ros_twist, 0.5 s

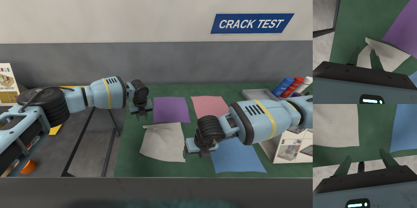R 303 -173 105, 1 0 -100, 11 -99 0, 84. L 504 81 106, -1 2 -100, 26 -97 -2, 33. Base. Head 0 46. Camera 97 0 641, 70 0 -72, 0 -100 0

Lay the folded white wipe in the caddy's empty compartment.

right_twist: {linear: {x: -0.006, y: 0.024, z: -0.004}, angular: {x: 0.02, y: 0.00, z: -0.18}}
right_gripper: {position: 0.084}
left_twist: {linear: {x: -0.014, y: -0.055, z: -0.038}, angular: {x: -0.01, y: 0.00, z: -0.45}}
left_gripper: {position: 0.020}
cmd_vel: {linear: {x: 0.000, y: 0.000}, angular: {z: 0.000}}
head: {pan: 0.00, tilt: 0.00}
